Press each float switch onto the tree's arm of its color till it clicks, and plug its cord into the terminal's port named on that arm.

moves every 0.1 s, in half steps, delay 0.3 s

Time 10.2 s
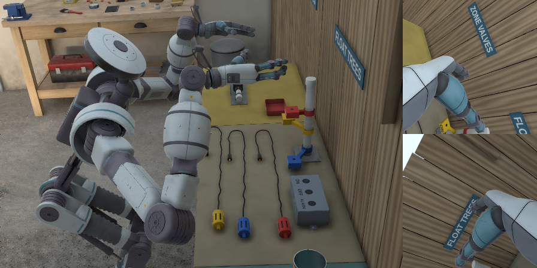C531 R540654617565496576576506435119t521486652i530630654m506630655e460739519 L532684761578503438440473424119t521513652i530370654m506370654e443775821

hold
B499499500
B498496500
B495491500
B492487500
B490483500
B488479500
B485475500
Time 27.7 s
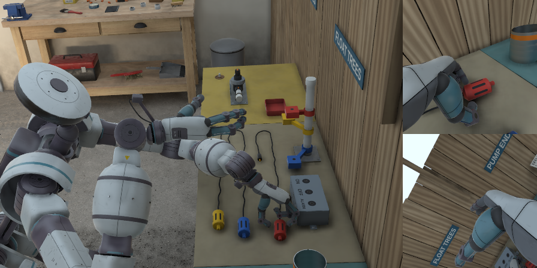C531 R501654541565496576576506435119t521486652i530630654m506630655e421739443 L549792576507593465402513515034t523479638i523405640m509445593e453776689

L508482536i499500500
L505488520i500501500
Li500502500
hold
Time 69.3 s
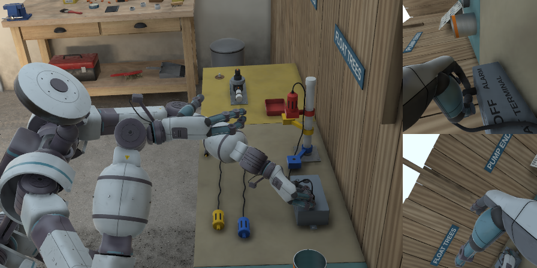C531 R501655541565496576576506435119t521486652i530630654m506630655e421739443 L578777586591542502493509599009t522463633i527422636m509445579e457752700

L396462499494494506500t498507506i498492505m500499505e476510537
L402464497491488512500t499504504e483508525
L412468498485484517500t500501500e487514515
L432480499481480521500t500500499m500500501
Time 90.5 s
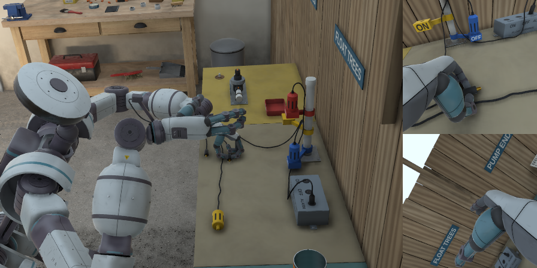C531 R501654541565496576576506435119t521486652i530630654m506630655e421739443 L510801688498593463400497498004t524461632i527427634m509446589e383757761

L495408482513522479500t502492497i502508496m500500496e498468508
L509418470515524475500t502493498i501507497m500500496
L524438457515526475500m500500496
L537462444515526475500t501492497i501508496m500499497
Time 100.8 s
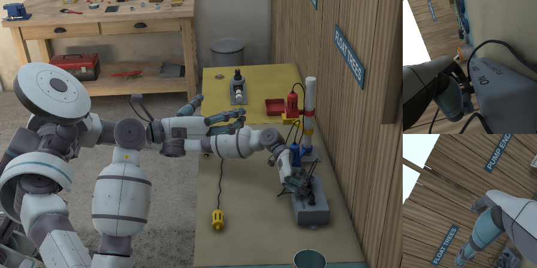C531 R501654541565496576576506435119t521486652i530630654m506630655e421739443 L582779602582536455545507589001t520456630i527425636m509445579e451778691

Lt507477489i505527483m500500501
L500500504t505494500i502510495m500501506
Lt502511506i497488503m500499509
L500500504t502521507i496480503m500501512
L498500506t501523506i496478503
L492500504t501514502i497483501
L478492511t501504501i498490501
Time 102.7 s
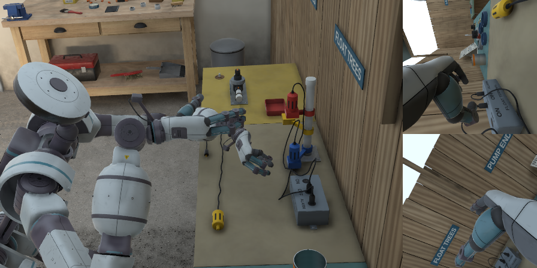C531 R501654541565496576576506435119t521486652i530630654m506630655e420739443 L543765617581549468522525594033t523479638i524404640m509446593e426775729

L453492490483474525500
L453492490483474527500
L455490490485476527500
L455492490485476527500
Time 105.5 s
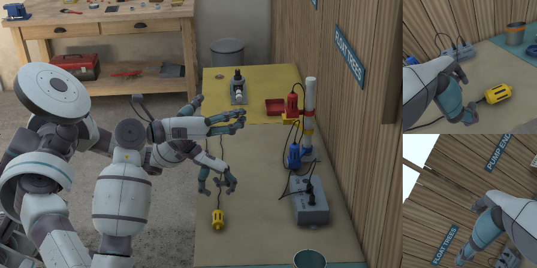C531 R501654541565496576576506435119t521486652i530630654m506630655e421739443 L496783605505595469400507505033t523479638i524404640m509446593e423807700

hold
L500500500500500500500
L500502498
L497510486e502502498
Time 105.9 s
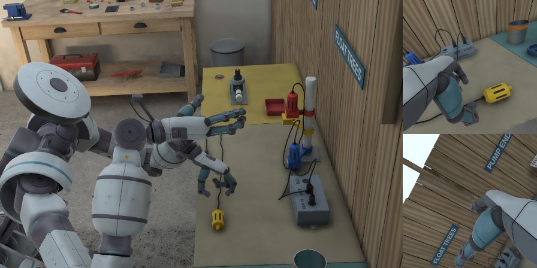C531 R501654541565496576576506435119t521486652i530630654m506630655e421739443 L495783605504595469400505504033t523479638i524404640m509446593e423807699

L497518472
L496530456500498500500
L496536448
L496540452
L496536466
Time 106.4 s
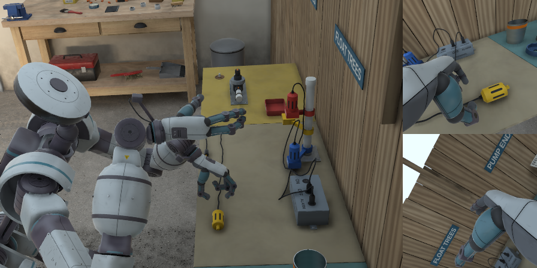C531 R501654541565496576576506435119t521486652i530630654m506630655e421739443 L495785601504595469400505504033t523479638i524404640m509446593e423809696

L497532480
L499526488
L500522492
L500516494
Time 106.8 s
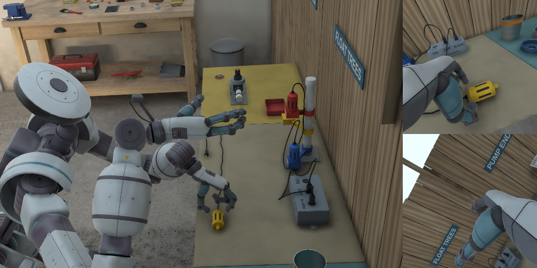C531 R501654541565496576576506435119t521486652i530630654m506630655e421739443 L494793592504595469400505503033t523479638i524404640m509446593e422813691

L500510496
hold
hold
Lm500499501
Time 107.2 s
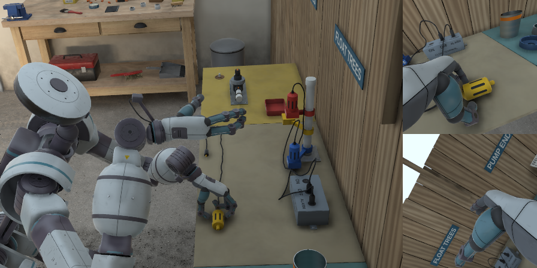C531 R501654541565496576576506435119t521486652i530630654m506630655e421739443 L494798591504595469400505503033t523479638i524404640m509446592e420814691

Lt500499497i500502497
Lt501496495i501505495
Lt501496496
Lt501496498i501504498
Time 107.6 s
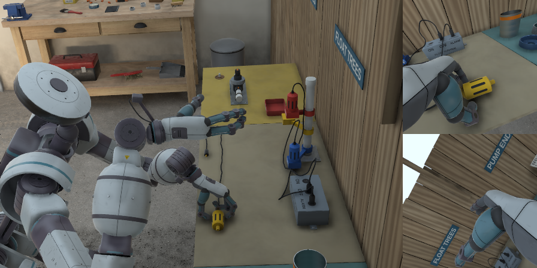C531 R501654541565496576576506435119t521486652i530630654m506630655e421739443 L494798591504595469400505503033t523478638i524405639m509445593e420815691

Lt500498499i500503499
Li501505500
Lt500498500i501505500
Lt500496500i500505500
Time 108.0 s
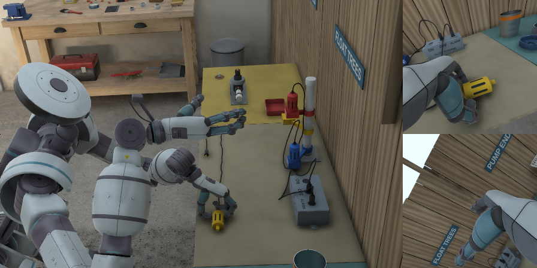C531 R501654541565496576576506435119t521486652i530630654m506630655e421739443 L494798591504595469400505503026t524474633i525411635m509445593e420815691

Lt500499500i500501500
Lt501494499i501505498m500501498
Lt501489496i502511495m500501496
Lt502484495i503516493
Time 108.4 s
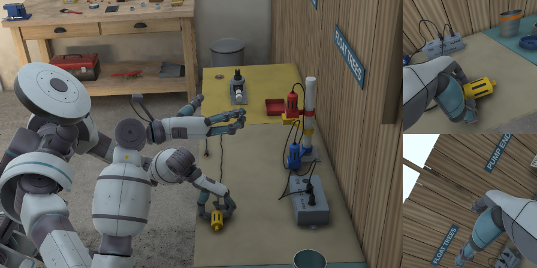C531 R501654541565496576576506435119t521486652i530630654m506630655e421739443 L494798591504595469400505503022t524472634i525414636m509445593e420815691

L500496500500500498500m500500496
L494474500504504494500t501484495i502516494m500500496
L490448502510510490500m500500496e531470513
L497428516513518483500i503516494m500500496
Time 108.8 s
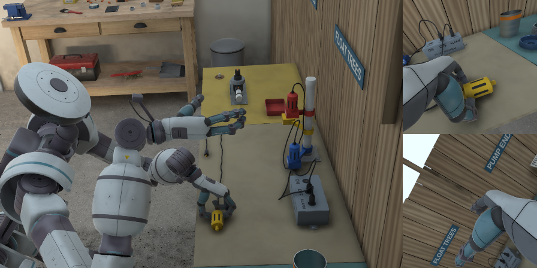C531 R501654541565496576576506435119t521486652i530630654m506630655e421739443 L494798591504595469400506503019t524470633i526416634m509446589e420815691

L506422534517522479500m500500496
L521428557517524475500
L536442574517524475500m500500496
L546454586517524477500
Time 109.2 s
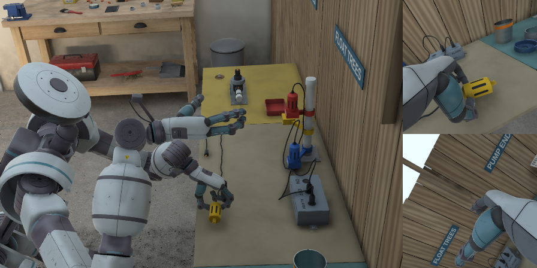C531 R501654541565496576576506435119t521486652i530630654m506630655e421739443 L494785594512596476402516515019t524470633i526415635m509446584e426806696

L550458592517522477500
L550462592517522477500m500498498e472448589
L548464592517522477500e466448588
L550462594517522477500
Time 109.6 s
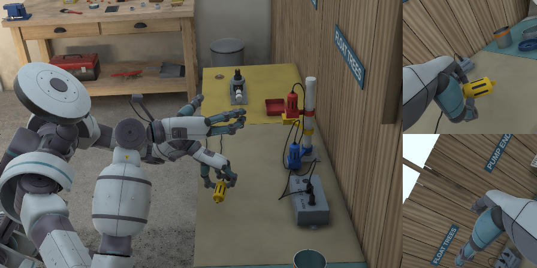C531 R501654541565496576576506435119t521486652i530630654m506630655e421739443 L503774612526595486411529534019t524470633i526415635m509446580e425796713

L550462594515522477500
L550464592515522477500
L548464592517522477500
L548462592517522477500
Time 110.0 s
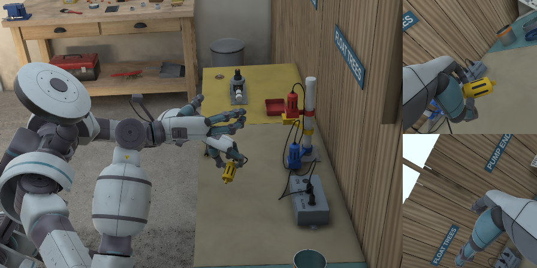C531 R501654541565496576576506435119t521486652i530630654m506630655e421739443 L514766631540591493424538552020t524470633i526415635m509444578e418785730

L548462594517522477500
L550464594517522477500
L550464594517522475500
L550464592517522475500
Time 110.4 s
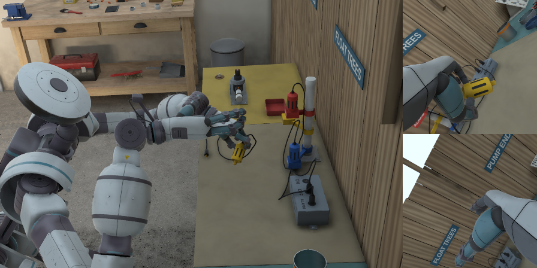C531 R501654541565496576576506435119t521486652i530630654m506630655e421739443 L525758650554584496440541569020t524470633i526415635m509444578e410775742

L548464594517522477500
L550464594517522477500
L550466594517522477500
L550466592517522477500
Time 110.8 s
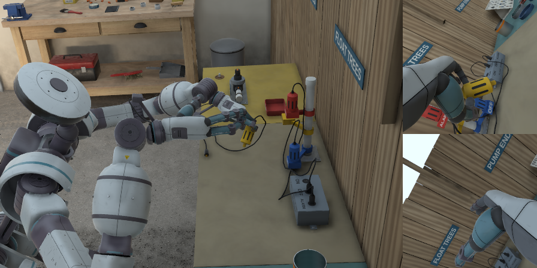C531 R501654541565496576576506435119t521486652i530630654m506630655e421739443 L536750670567574497459540582020t524470633i526415635m509444578e405767748

L550464592519522477500
L550466592519522477500
L552466592519522475500
L554468588519522475500
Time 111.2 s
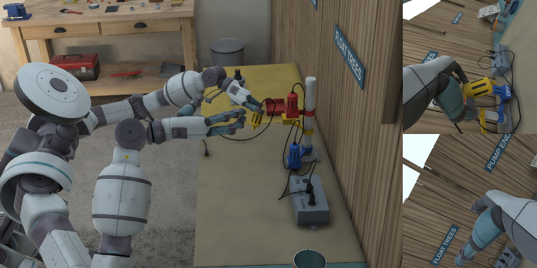C531 R501654541565496576576506435119t521486652i530630654m506630655e421739443 L548741692578562492483533593020t524470633i526415635m509444578e407764748

L556476577521522475500
L561486559521522477500
L564498539521522477500
L561510517519522477500
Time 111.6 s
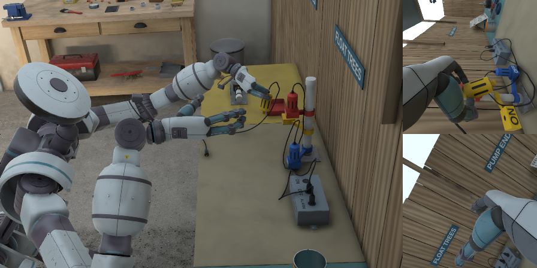C531 R501654541565496575576506435119t521486652i530630654m506630655e421739443 L558734708586550486502524597020t524470633i526415635m509444578e417763743

L556518503517518479500e554478461
L548518496515514483500
L538514494513510487500
L528510495510508490500
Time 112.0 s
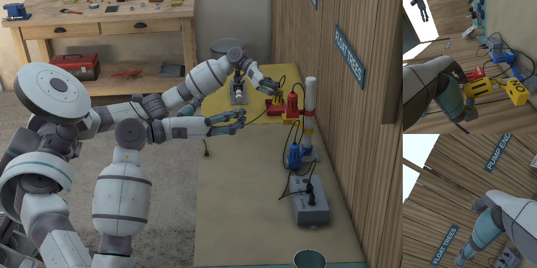C531 R501655541566496575576506435119t521486652i530630654m506630655e421739443 L571735713590537477521510597020t524470633i526415635m509444578e431758733

L522508497508506494500
L512504499
L504502498502500500500
hold
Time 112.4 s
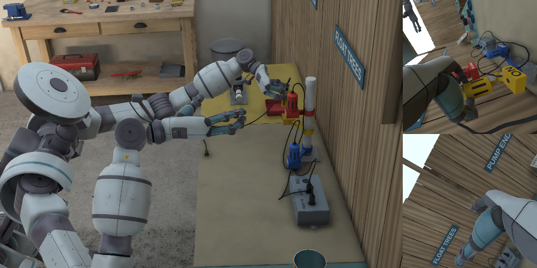C531 R501655541565496575576506435119t521486652i530630654m506630655e421739443 L578737712591531473528501596020t524470633i526415635m509444578e438755728

hold
hold
L502506500t502485495
L502514498
L504520498
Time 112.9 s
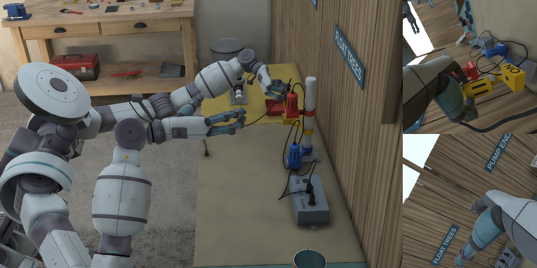C531 R501654541565496576576506435119t521486652i530630654m506630655e421739443 L578738712591531473528500596020t524470633i526415635m509444578e438755728

L504524498
L502522498
L500520500
L500514500
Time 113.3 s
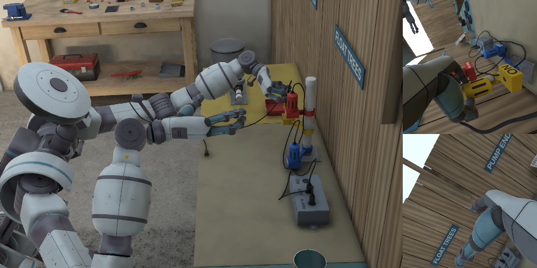C531 R501654541565496576576506435119t521486652i530630654m506630655e421739443 L579741712591531473528500596020t524470633i526415635m509444578e438756727

L500512500
L500510500
L498508500
L498508500
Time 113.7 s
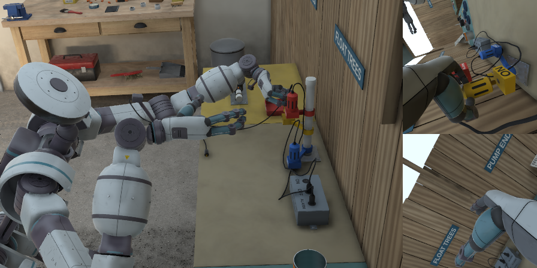C531 R501654541565496576576506435119t521486652i530630654m506630655e421739443 L579745711591531473528500596020t524470633i526415635m509444578e438758727

L500508500
L500508500
L500506500500502500500
L500502500
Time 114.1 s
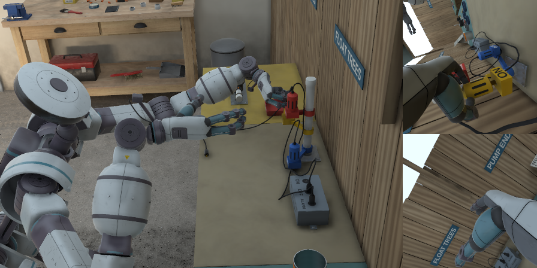C531 R501654541565496576576506435119t521486652i530630654m506630655e421739443 L579747711591531473528500596020t524470633i526415635m509444578e437759727

hold
hold
L500500500t503481493i503519492
L500506500t504472487i505528486m500500501
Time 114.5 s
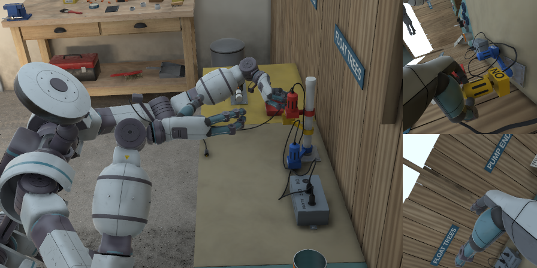C531 R501655541565496576576506435119t521486652i530630654m506630655e421739443 L579748712591531473529500596020t524470633i526415635m509444578e437759726

L500512502t504471487
L502514502t504470486i506529485
L502514502m500500499
L500514500
L500518502
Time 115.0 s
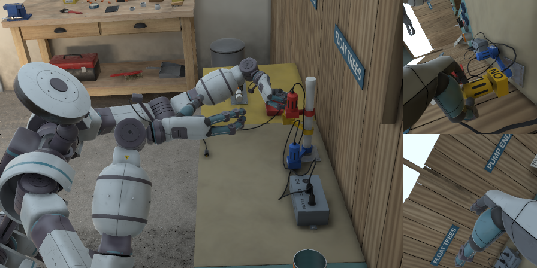C531 R501654541565496576576506435119t521486652i530630654m506630655e421739443 L579749712591531473529500596019t525469633i525416635m509444579e437760726

L502522502
L504524502
L504526504
L504528504
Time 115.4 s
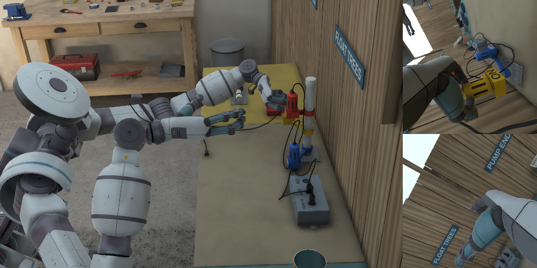C531 R500654541565496576576506435119t521486652i530630654m506630655e420739443 L579750712591531472529500596019t524469633i525415635m509444578e437761726

hold
Lt504471487i506530484
L506528504
hold
